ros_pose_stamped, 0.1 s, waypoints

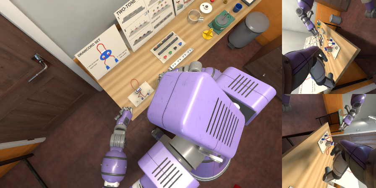R 362 -165 87, 67 -1 -74, 1 100 0, 28, tips 16 17 107, 16 77 108, 7 43 75, -10 40 66. L 365 180 86, 67 0 -75, 1 100 0, 28, tips 16 -17 107, 16 -77 108, 7 -44 74, -10 -40 66. Base. Camera 229 145 1038, 14 -13 -98, -68 -73 0
right_pose: {position: {x: 0.3620, y: -0.1651, z: 0.0869}, orientation: {x: 0.004, y: 0.933, z: -0.001, w: 0.360}}
right_gripper: {position: 0.0278}
right_thumb: {thumb_x: 0.0157, thumb_y: 0.0173, thumb_z: 0.1069}
right_index: {index_x: 0.0160, index_y: 0.0770, index_z: 0.1079}
right_middle: {middle_x: 0.0065, middle_y: 0.0431, middle_z: 0.0747}
right_ring: {ring_x: -0.0097, ring_y: 0.0400, ring_z: 0.0659}
left_pose: {position: {x: 0.3653, y: 0.1797, z: 0.0862}, orientation: {x: 0.003, y: 0.934, z: -0.001, w: 0.357}}
left_gripper: {position: 0.0285}
left_thumb: {thumb_x: 0.0159, thumb_y: -0.0170, thumb_z: 0.1067}
left_index: {index_x: 0.0160, index_y: -0.0770, index_z: 0.1079}
left_middle: {middle_x: 0.0066, middle_y: -0.0441, middle_z: 0.0740}
left_ring: {ring_x: -0.0099, ring_y: -0.0404, ring_z: 0.0663}
base: {forward: 0.0000, left: 0.0000, turn_left: 0.000}

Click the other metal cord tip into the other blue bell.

finished: true
